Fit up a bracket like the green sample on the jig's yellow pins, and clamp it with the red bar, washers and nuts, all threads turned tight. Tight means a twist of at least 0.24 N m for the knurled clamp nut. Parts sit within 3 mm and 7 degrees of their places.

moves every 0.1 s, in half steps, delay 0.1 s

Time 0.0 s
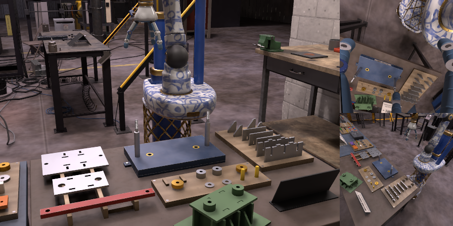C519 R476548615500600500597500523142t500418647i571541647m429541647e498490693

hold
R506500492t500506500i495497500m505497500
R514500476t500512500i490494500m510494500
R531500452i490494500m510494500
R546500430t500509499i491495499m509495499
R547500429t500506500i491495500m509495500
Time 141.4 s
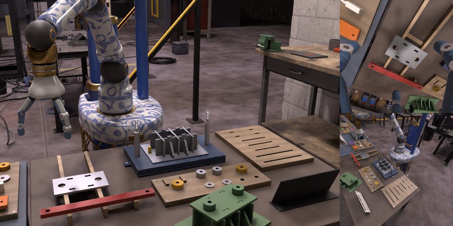C519 R418585482499600499593501536134t500425647i565538646m435537646e436502559

R520508498
R536532496501500498500
R549560492
R551582493501500498500
R544590494
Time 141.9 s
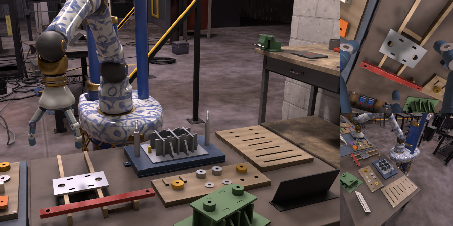C519 R427594480500600500593500536134t500425647i565538646m435537646e438504557

R531592498501502498500
R520588498
R512570498499500497500
R504544500
R500520500
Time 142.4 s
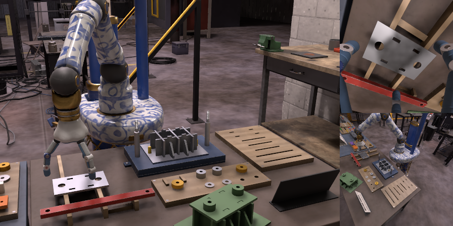C519 R433616480502600501593498536134t500425647i565538646m435537646e439510548

hold
hold
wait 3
R498500499
hold
hold
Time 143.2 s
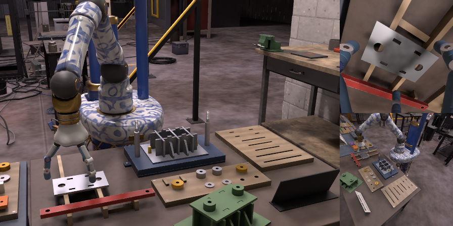C519 R433617479502600500593498536134t500425647i565538646m435537646e439511547

hold
R499510502
R499522502
R502534501
R502538501t500503500i497498500m503498500
R500536500t500505500i495497500m505497500
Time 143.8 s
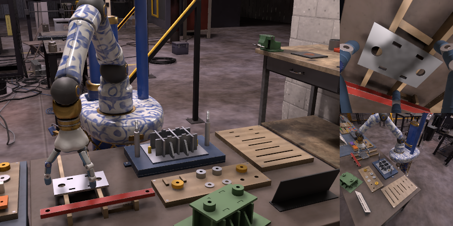C519 R433623480502600500593498536134t500425647i565538646m435537646e439513546

R500528500
R500516500t500503500i496497500m505497500
Rt500498500i496497500m505497500
Ri496497500m505497500
Ri495498500m505497500
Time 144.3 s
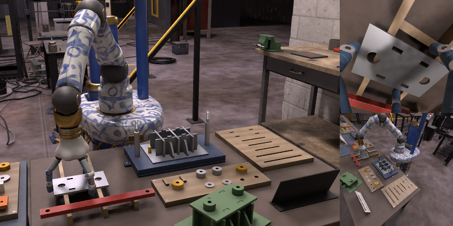C519 R433628480502600500593498536121t500428646i558533647m443533646e439515543

Ri495498500m505497500
Ri495498500m505497500
Ri495497500m505497500
Ri496497500m501500500
Ri500499500
Rt500510501i494496501m507496501
Rt500516501i485492500m516491500
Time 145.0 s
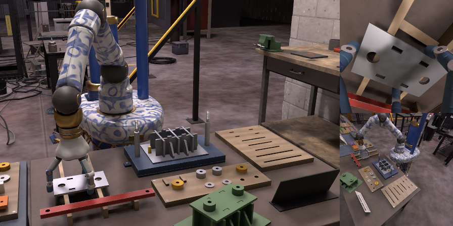C519 R433628480502600500593498536113t500426647i552530646m448530646e439515543

Rt500522501i477487498m524487498
Ri477488498m524488498
Rt500516501i477489498
Ri476491498m524491498
Ri475492498
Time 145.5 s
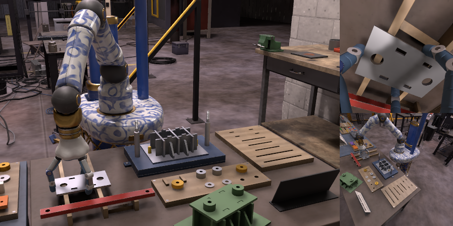C519 R433628480502600500593498536102t500436647i551526647m450526647e438515543

Rm525492498
hold
R500496500
Rt500512501i475493498m526493497
R500494500
R500492500i475494498m526493497
R500492500
R500490500i475495497m525494497
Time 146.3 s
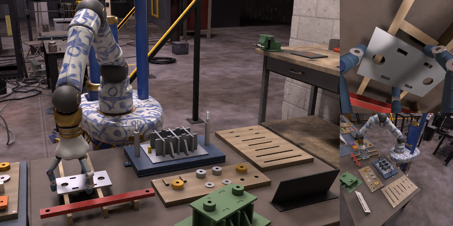C519 R433627479502600500593498536101t500439648i551528647m451528647e439515544

R499488502
R499486502t500508500i475495498
R499484502i474494498m525494497
R502476501t500507500i474494498
R506472500m526494497
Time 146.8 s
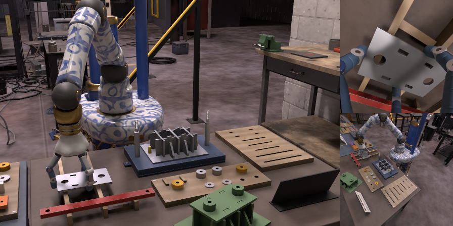C519 R433625480502600500593499536101t500440648i551529647m451529647e439514545

R520466504501500498500t500506500i474495497
R539462510m526494497
R565464516t500505500
R585470520m526495497
R597474523
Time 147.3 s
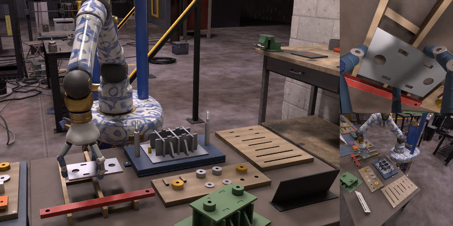C519 R443617482502600500593498536101t500440647i551529647m451529647e442510549

R601476527t500505500i473496497
R602476531
R599476537e545484527
R596476544
R592474549
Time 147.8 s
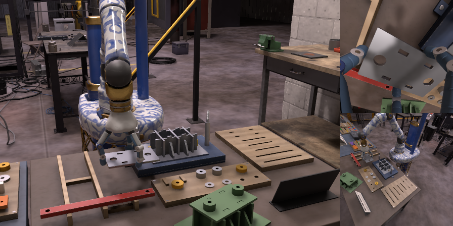C519 R469611490502600500593498536101t500440647i550530647m450529647e453505556

R587474558
R581474566
R573474576
R563474583503500497500
R551474591
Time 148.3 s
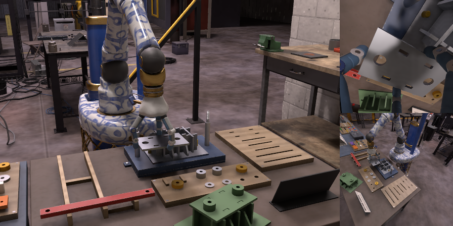C519 R491606508502600500593498536101t500440647i550530647m450530647e460499567

R540476597
R527480598
R515486593
R507506572
R503524549
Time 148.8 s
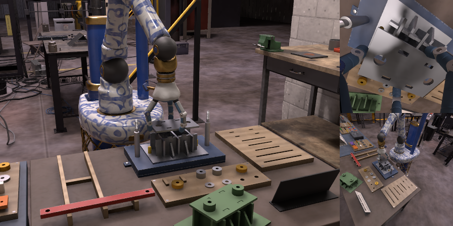C519 R499602532503600500593497536101t500440647i550530647m450530647e458492583

R502528522
R499520508
R499508502
R500500500
hold
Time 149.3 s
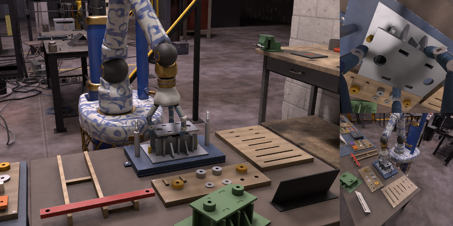C519 R499608537503600501593497536102t500440647i550530647m450530647e459492584

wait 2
R498500499
R498504499
R496504498499500497500
R496504498
R498504499
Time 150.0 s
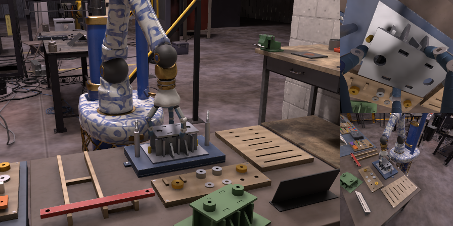C519 R499609536503600501593497536102t500440647i550530647m450530647e459492583

R500506500
R500506500
R500504500
hold
hold
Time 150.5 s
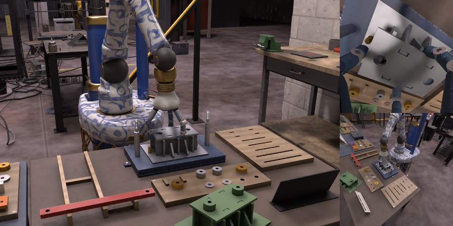C519 R499611536504600501593496536102t500440647i550530647m450530647e460493582

hold
R500498500t500502500i487496500m513496500
Rt500499500i500500501m500500501
R498496499i501501500m499501500
R500494500t500498500i501501500m499501500
R502490501t500498500i501501500m499501500
R504484502t500497500i502501500m498501500
R509476504t500493500i507504500m492505500
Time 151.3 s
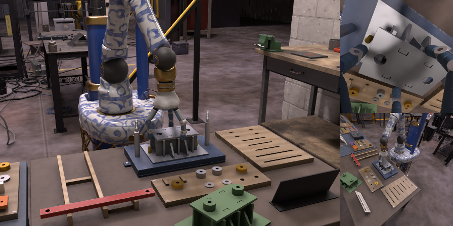C519 R499611536504600501593496536107t500438647i553531647m448531647e459493582

R515470506m493504500
R513472505t500495499i505502499
R506478502
R500482500
R500486500
